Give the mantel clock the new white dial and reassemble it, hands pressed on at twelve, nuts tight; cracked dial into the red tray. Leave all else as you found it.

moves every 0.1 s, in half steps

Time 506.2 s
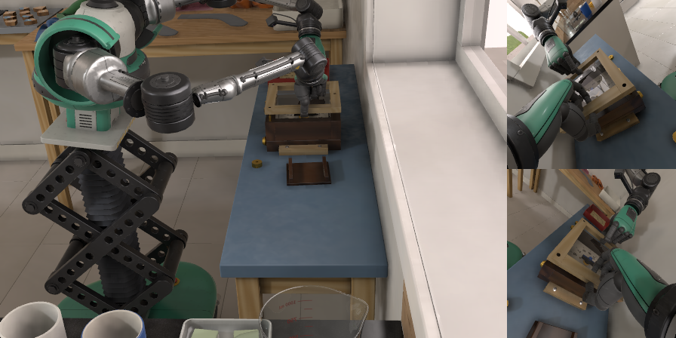C528 R521653601500599510507490599011t517528607i518563609m506545563r490543556l478542551e452611527 L524651639499599488509512599010t517472607i518437609m507455562r490457556l478458550e468601725

R500504500 L499502498
R498508501 L499508498499500498500
R498510501500500497500 L500510497
R499508498 L499508496t501482490i504518489
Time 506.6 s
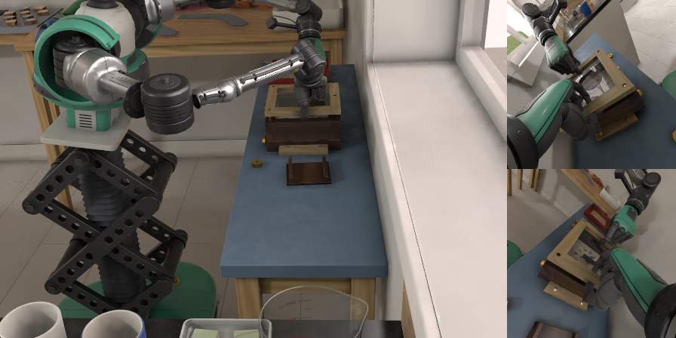C528 R521654601501600510507490599011t517528607i518563609m506545563r490543556l478542551e452612527 L524653640500599488509512599010t517472607i518437609m507455562r490457556l478458550e468602726

R499508498 L499506496
R500508500 L497508497
R500506500
hold
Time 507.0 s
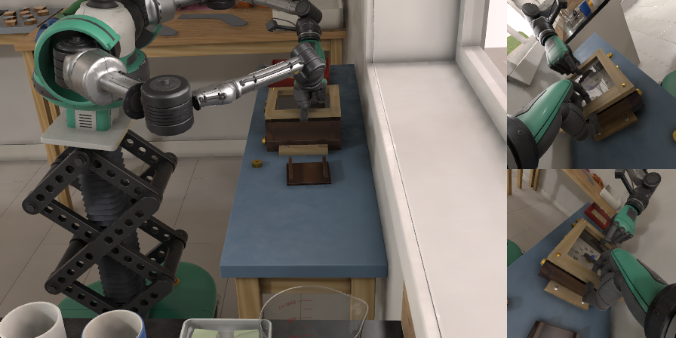C528 R520656601501599510507490599011t517528607i518563609m506545563r490543556l478542551e451612527 L524654640500599488509512599010t517472607i517437609m507455562r490457556l478458550e468602726

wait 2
R500504500 L500504497
R500510500 L500510497
R500512500 L500512497
R500510500 L497510497
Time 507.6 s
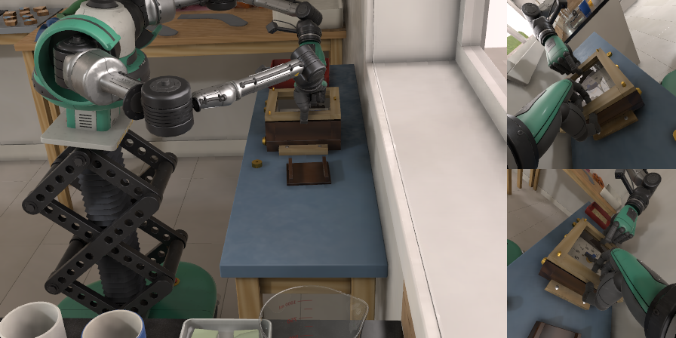C528 R520657601501599510507490599011t517528607i518563609m506545563r490543556l478542551e451613527 L524656640500599488509512599010t517472607i518437609m507455562r490457556l478458550e468603725

R500506500
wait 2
Rt501510495i502490495 L500500497t501490495i502510495
R500498500t501500500i500499500 Lt499500500i500501500
Rt500499500i500501500 Lt500501500i500499500
Rt500498500i500502500 Lt500502500i500498500
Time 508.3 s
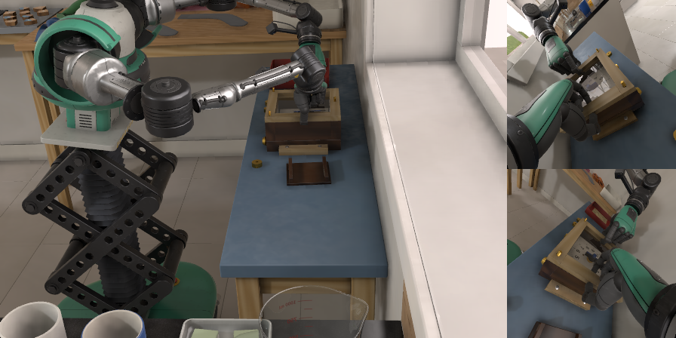C528 R520658602501599510507490599012t518527608i518563609m506545563r490543556l478542551e451613527 L524656639500599488509512599011t517472607i517436609m507455562r490457556l478458550e468604725

R500500497t499498499i500502499 L499500498t500503500i500498500
R500496497t499497500i499503500 L499496498t500503500i500497500
R497482497500502500500t499493500i499508500m500499504r500500503l501498502 L497480503500498500500t499507499i499493499m500501504r500502504l501502503e497484505
R492466494498506501500t499496499i499506499m500499507r500499504l500499503e494476490 L494464508503494500500t499504499m500501506l500501503
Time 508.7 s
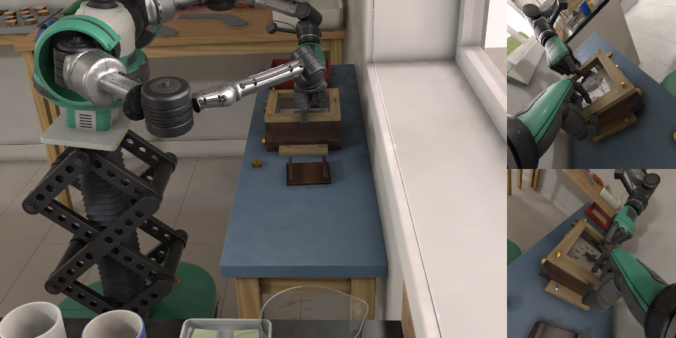C528 R520656601501599511507489599018t517523608i517568609m506544564r490543556l478542551e451613527 L524655639500599487509513599017t517477607i517432609m507456563r490457556l478459551e468602726

R473462481494520502500t500499499m500498507r500498507l501498505e470470468 L478460526506480500500t500501499m500500506r500502507l501502505
R453464469491534502500m500500506l500499503e446470448 L461466543508468501500m500500506r500500504l500501503
R438472460490542503500m500500504r500501503e433472442 L447472555511458501500m499500506r500500504l501502503
R435474460488544505500m500501503r500500502l501499503 L445474556513456503500r500500502l501501503
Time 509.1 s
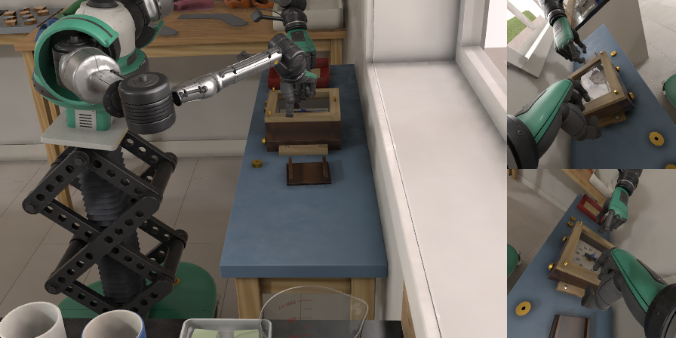C528 R512649595502600505528495596021t516522607i517571608m506543572r490541563l478540556e442607518 L517648648502600494488507599020t517478606i517428608m506456572r490459563l478461556e459595736

R448480466491540505500r500500502 L455478548510462502500r500500502
R463484474493530504500r500499503 L468484537507470502500m500500501r500500502
R480492485495516504500r500499501l500500502 L483492520504484502500l500500501
Rr500499501 Lr500501501l500500501
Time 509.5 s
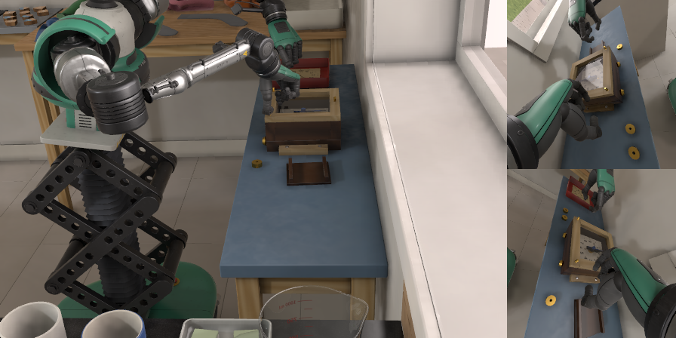C528 R503646590500600499549501587021t517522607i517571608m506544574r490541566l479539559e432603511 L509644656502600499467502594020t517478606i517428608m506456574r490459565l479461558e449593744

R500500500 L500500500501500502500
R500498500500500500500
L500498500
hold
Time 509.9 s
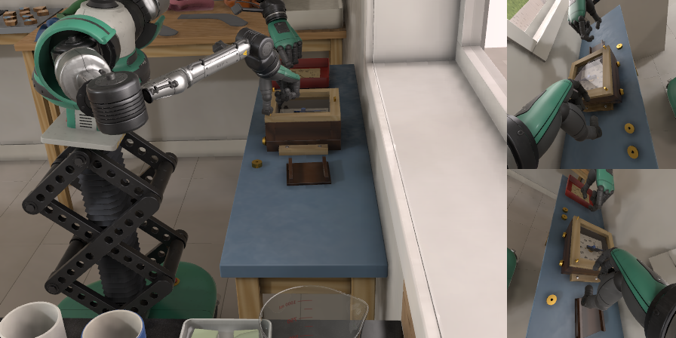C528 R503646589500600499549501587020t517522607i517571608m506544574r490540566l479539560e432603511 L509644656501600499466501594020t517478606i517428608m506456574r490460566l479461559e450593744

hold
hold
Lt500501502i500499502m500500501
R500500500 Lt501505509i500492510m500499512
Lt502517516i501480516m499489532
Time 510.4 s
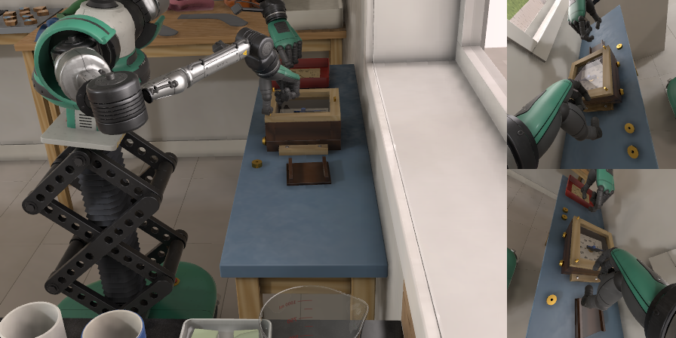C528 R503646589500600499549501587020t517522607i517571608m506544574r490540566l479539560e432603511 L509644656501600499467501594026t517481612i516422615m506457582r490460566l479461559e450593744

Lt499528515i505472513m499461546
Lt500527508i505479506m501441537
Lt498518501i506491501m501453518
Lt498508498i504496499m501472502
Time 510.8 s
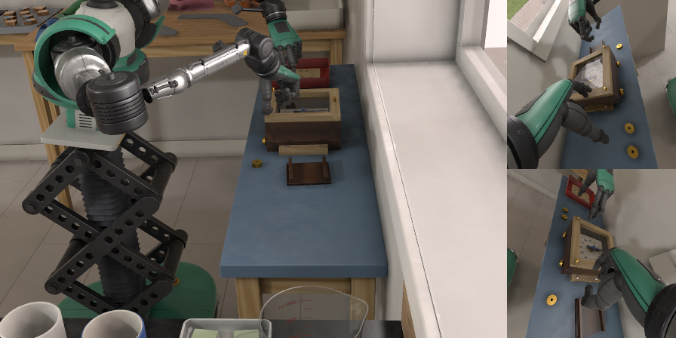C528 R503646589500600499549501587020t517522607i517571608m506544574r490540566l479539560e432603511 L509644656501600499467501594096t517511624i522397625m506400626r490460566l479461559e450593744

Lt498503499i502497499
hold
hold
Rt500499502i500502504m500500502
Rt501492511i500512513m499502518
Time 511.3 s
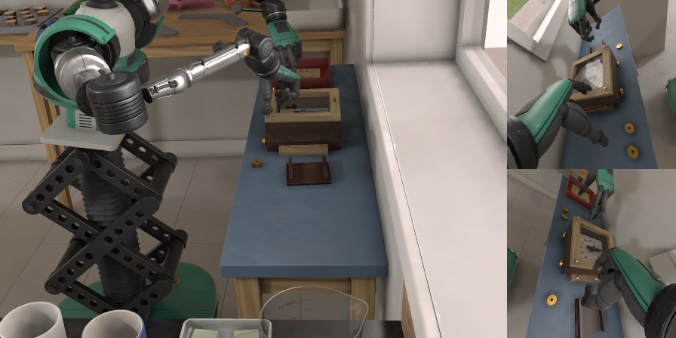C528 R503646589500600499549501587021t517522607i517572609m506544574r490540566l479539560e432603511 L509644656501600499467501594096t515513623i524394624m506394625r490460566l479461559e450593744

Rt501480517i503524517m498522541
Rt501471513i505527511m499545545
Rt501474505i505520503m501554531
Rt498485500i505509499m502540510
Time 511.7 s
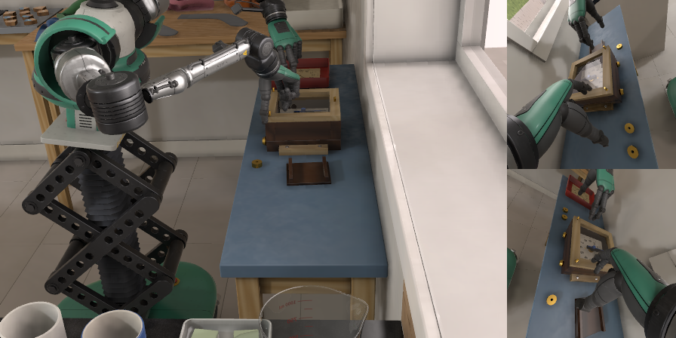C528 R503646589500600499549501587084t518494624i521602625m505584624r490540566l479539560e432603511 L509644656501600499467501594096t515513623i524394624m506394625r490460566l479461559e450593744

Rt497494499i503503499m501522501
hold
Rm500504500
Rt500506501i500501499m500498500 L500498500t500498500i500505501m500502500
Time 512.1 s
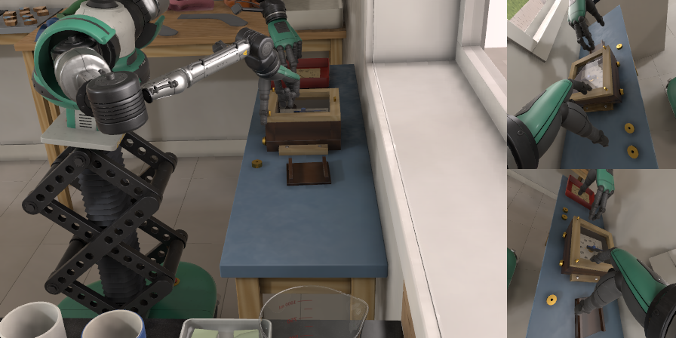C528 R503646589500600499549501587096t515488623i523601626m506606625r490540566l479539560e432603511 L509644656501600499467501594096t515513623i524394624m506394625r490460566l479461559e450593744

R500488500t500512502i500496500m500491500 L500488500t500493501i500511501m500508500
R497474500t500516501i500492499m500488500 L500474503t500488501i500515501m500513500
R478480490500516500500t500513500i501494499m500488500 L491486518501490502500t500485501i500512500m500513500
R455500478498534501500t500511500m500488500 L482510538503480500500t500486500i500512500m500513500
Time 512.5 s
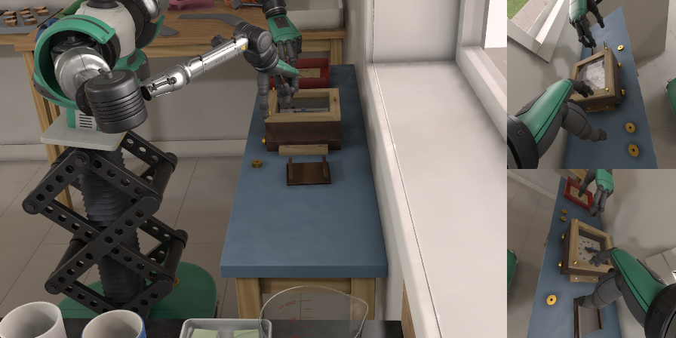C528 R502643589500600499553501585074t515504624i523592626m506594625r490540566l479539560e430602510 L509642657501600500464500593078t515501624i524409625m506406625r490460566l479461559e448592745

R446530472498540501500t500512500i501494499m500488500 L474538553502474499500t500487500i500512500m500512500
R448556476500536500500t500515500i500490500m500488500 L472556557500474500500t500486500i500512500m500512500
R462566482500528500500i500489500m500488500 L474568556500474500500t500487500i500511500m500512500
R474556488500520500500t500503500i500488500m500490500 L477570553500474500500t500490500i500505500m500510500
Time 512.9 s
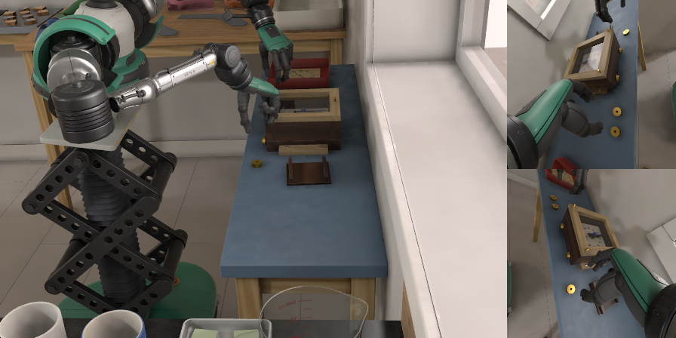C528 R492652584500600499573501568047t515519624i524583626m506579625r490540566l479539560e417605505 L504652669501600500447500585046t515484624i524424625m506421625r490460566l479461559e436598753

R485532492500510500500t500502500i500490500m500495500 L479560546500478500500t500498500i500504500m500505500
R493512495i500495500m500497500 L482546538500482500500t500498500m500503500
L490526522t500496499i500504499m500502499
Rt500511498i499495499m500493499r500501498l500500498 L496510508501496502500t500501500i500501500m500501500
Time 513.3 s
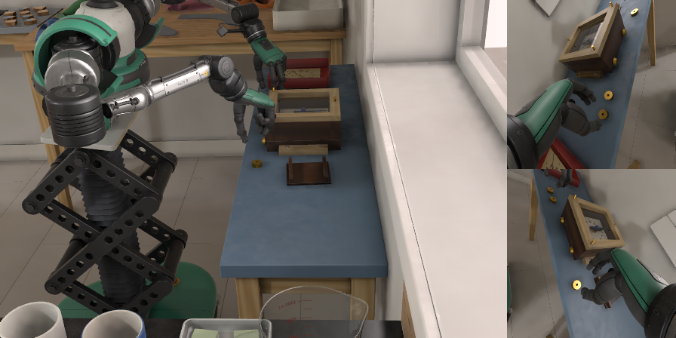C528 R490656583500600499576501565038t515521624i524574626m506573625r490540566l479539560e414606505 L500662677501600500436501577036t515479624i524428625m506428625r490460566l479461559e428603756

Rt500501500i500498500m500499500r500501500l501500500 Lt500496500i500502500m500502500
Rm500501500l501500500 Lt501488498i499506499m500506499r500499498l500499498
Rr500500501l500500501 Lt500500501i500499500m501500500r500500501l500499500
Lt500504501r500500501l500500501
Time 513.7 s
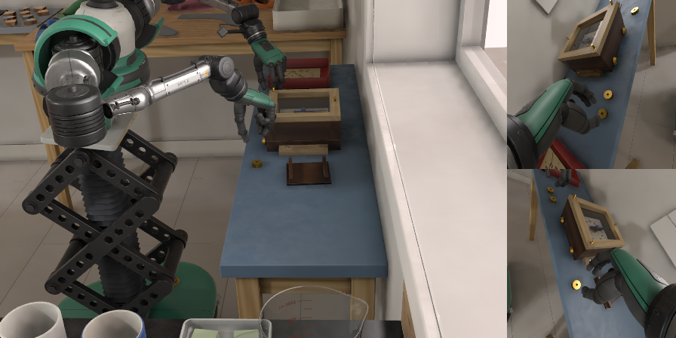C528 R490656583500600499576501565034t515522624i524572626m506572625r490541566l479539560e414606505 L500663677500600500436500577025t516472623i523432625m506431624r490459565l479461558e428603756

Rt500499500 L500506500t499507501m500496501
L500524500
L500536500
L500534500
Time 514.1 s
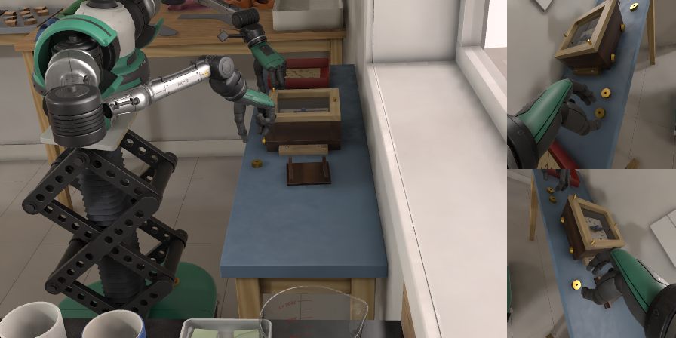C528 R490656583500600499576501565035t515522624i524572626m506572625r490541566l479539560e414606505 L500667677500600500436500577035t515479624i523428625m506428625r490460566l478461560e429604756

L501528502
L501524502
L498518501
L497510500
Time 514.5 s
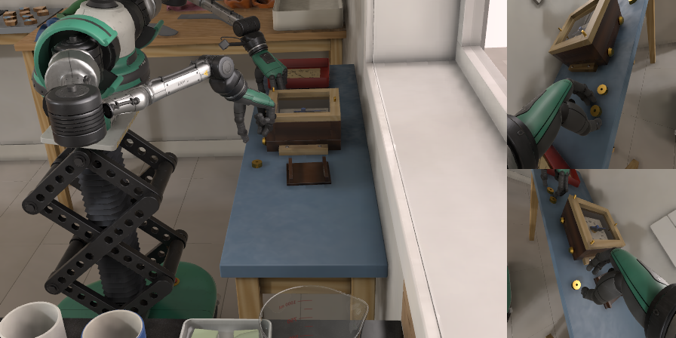C528 R490656583500600499576501565035t515522624i524572626m506572625r490541566l479539560e414606505 L501672677500600500436500577035t515479624i523428625m506428625r490460566l478461560e430604756

hold
L500500500
hold
Lt500495500i500504500m500504500
L500502500m500505500
Lt500495500i500504500
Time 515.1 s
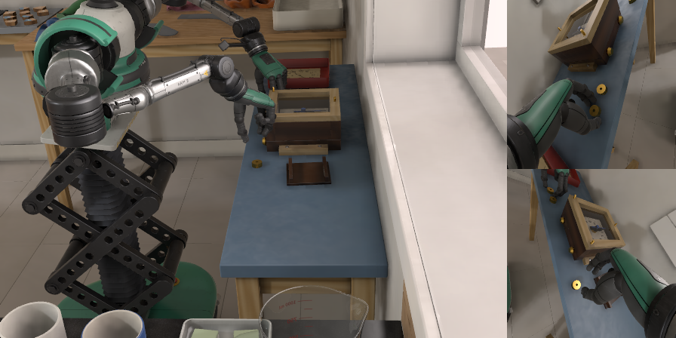C528 R490656583500600499576501565035t515522624i524572626m506572625r490541566l479539560e414606505 L501672677500600500436500577030t515476624i524431625m506431625r490460566l478461560e430605756

Lt500495500i500504500m500505500
Lt500495500i500504500m500505500
Lt500494500i500504500m500505500
Lt500494499i500505500m500505500
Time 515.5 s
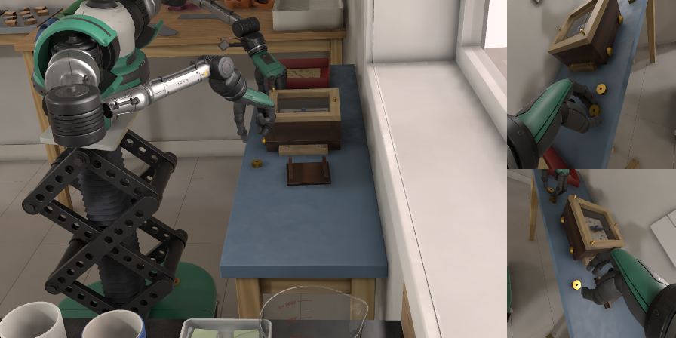C528 R490656583500600499576501565035t515522624i524572626m506572625r490541566l479539560e414606505 L500672677500600501436500577022t515473625i524435625m506436625r490460566l478461560e430605756

Lt500493499i500504500m500505500
Lt500498499i500505500m501500500
Lt500496499i500501500m500501499
Lt501490497i499503499m500503498r500500498l501499499
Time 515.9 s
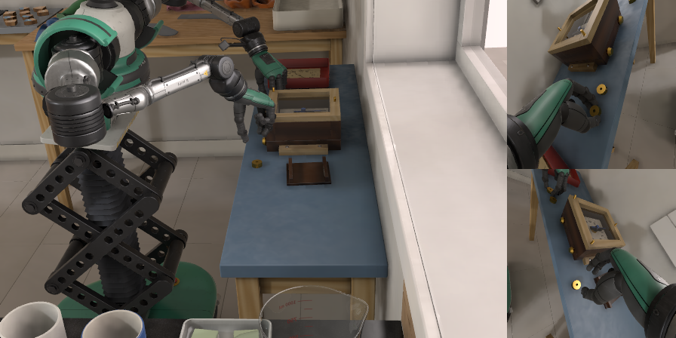C528 R490656583500600499576501565035t515522624i524572626m506572625r490541566l479539560e414606505 L501672677500600500436500577019t515473625i524439626m507438625r490460566l478461560e430605756

Lt502485496i499504498m499507497r500500497l501500497
Lt502484496i499506498l501500497
Lr500500497l501500497
L500496500r500500497l501500497
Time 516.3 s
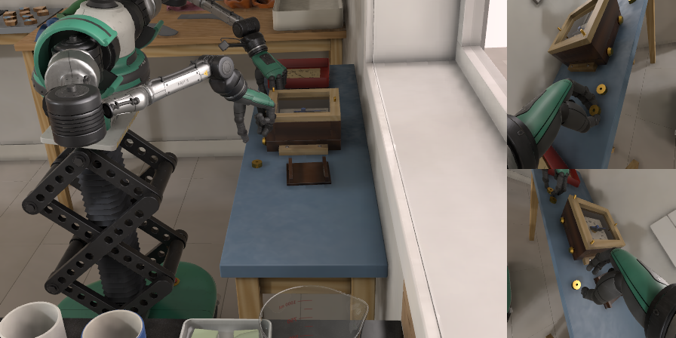C528 R490656583500600499576501565035t515522624i524572626m506572625r490541566l479539560e414606505 L501672677500600500436500577016t515470624i524438625m506439625r490460563l479461557e430605756

L500480500r500500497
L505462493r500500497l500500498
L513450481e517478496
L523440465t501487496i498508497r500499497l500499498
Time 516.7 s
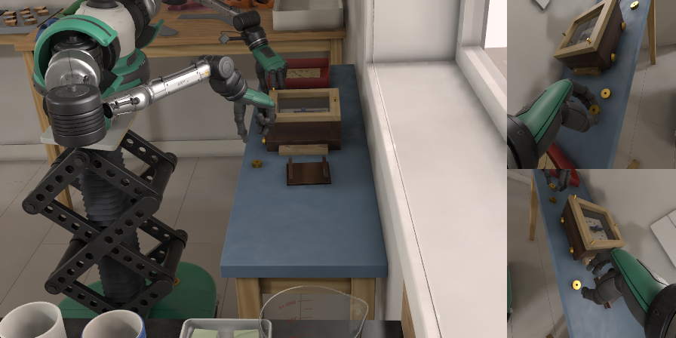C528 R490656583500600499576501565035t515522624i524572626m506572625r490541566l479539560e414606505 L502666675500600500436500577016t515470624i524438625m506439625r490460560l479461554e431603755

R500500500 L535428452
L541422443500500500500
L542418438i499507498r499499498l500499499
L544424437499500498500
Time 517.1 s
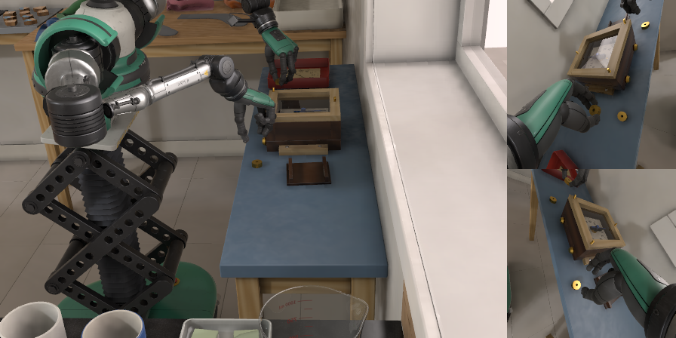C528 R490656583500600499576501565035t515522624i524572626m506572625r490541566l479539560e414606505 L510650664500600500436500577016t515470624i523438625m506439625r490459557l479460552e442595749

L547438432
L554456424r500498499l500499499e568460438
L560480416e570466428
L562498412e571480420
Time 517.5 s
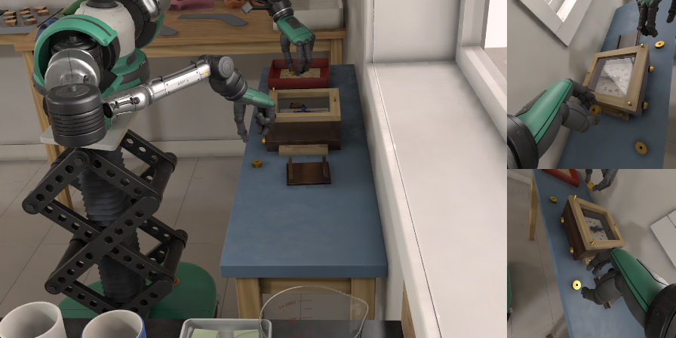C528 R490656583500600499576501565035t515522624i524572626m506572625r490541566l479539560e414606505 L521640648500600500436500577016t515470624i524438625m506439625r490457556l478458551e457587736

L562508412e567492415
L563506413e562496412
L563508413e554504408
L558508417e545508410
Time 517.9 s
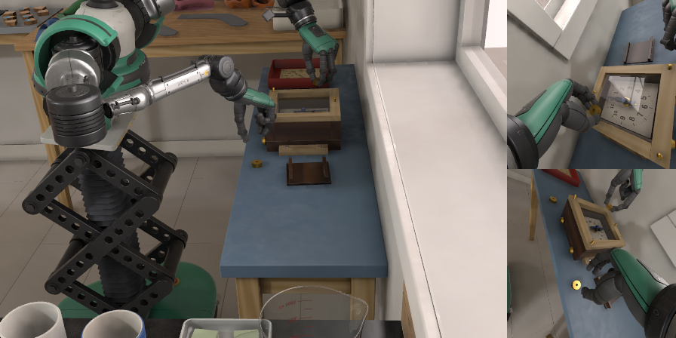C528 R490656583500600499576501565035t515522624i524572626m506572625r490541566l479539560e415606505 L534642629500600500436500577016t515470624i524438625m506439625r490457556l478458551e470586717

L549506430
L537504451
L518504477
hold
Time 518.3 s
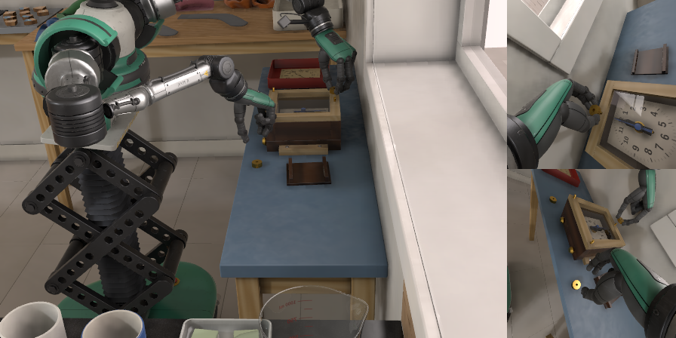C528 R490656583500600499576501565035t515522624i524572626m506572625r490541566l479539560e414606505 L541643618500600500436500577016t515470624i524438625m506439625r490457556l478458551e475588704

hold
hold
L501506502
L501512502
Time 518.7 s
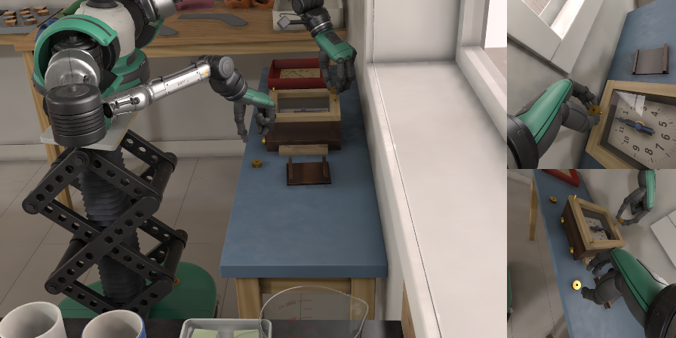C528 R490656583500600499576501565035t515522624i524572626m506572625r490541566l479539560e414606505 L541643618501600500436501577016t515470624i524438625m506439625r490457556l478458551e475588705

L501512502
L500508503
L498506501
L500506500
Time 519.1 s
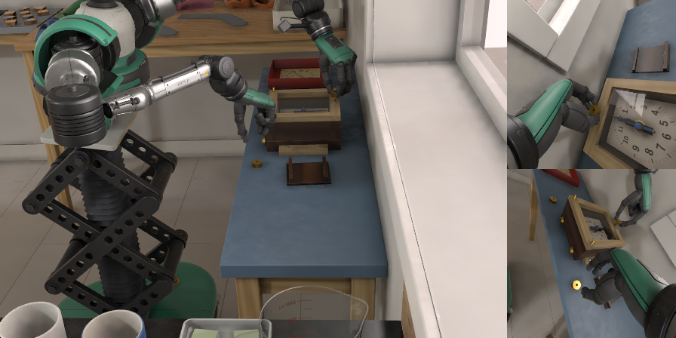C528 R490656583500600499576501565035t515522624i524572626m506572625r490541566l479539560e414606505 L541646619501600500436501577016t515470624i524438625m506439625r490457556l478458551e476589705

L500506500
L500506500
L500508500
L500506500i498508497
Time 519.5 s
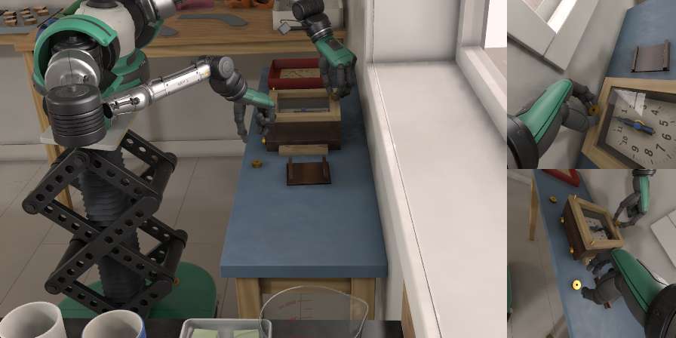C528 R490656583500600499576501565035t515522624i524572626m506572625r490541566l479539560e414606505 L541647618501600500436501577016t515470624i524438625m506439625r490457556l478458551e476590705

L500504500
hold
hold
hold
L500498500t500493498i500504499m500503499
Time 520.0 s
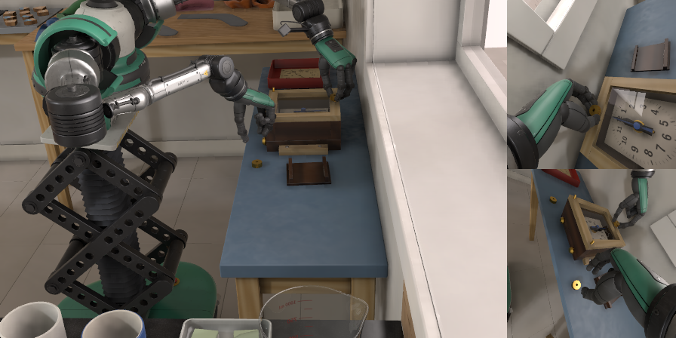C528 R490656583500600499576501565035t515522624i524572626m506572625r490541566l479539560e414606505 L541648618501600500436501577016t515470624i523438625m505439625r490457556l478458551e476590705

R500498500 L500496500t500499500i500500501m500501500
Lt500501500i500499500m500499500
Lt500501500i499498500m500498500
Lt500502500m500497500
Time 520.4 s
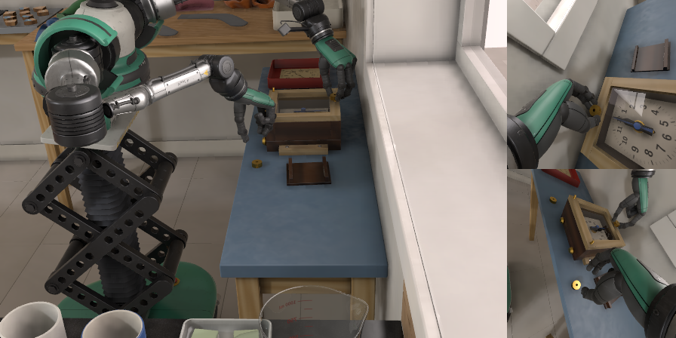C528 R490656583500600499576501565035t515522624i524572626m506572625r490541566l479539560e414606505 L541647618501600500436501577020t515472624i523436625m505438625r490457556l478458551e476590705

L500496500t500502500i500497500m500497500
R500502500 L500480500t500507500i500492500m500491500r500502504l500501503
R500510500 L494464505t500506500i500493500r500501504
R498532501 L472462529i500495500m501494500r500502507l501502506
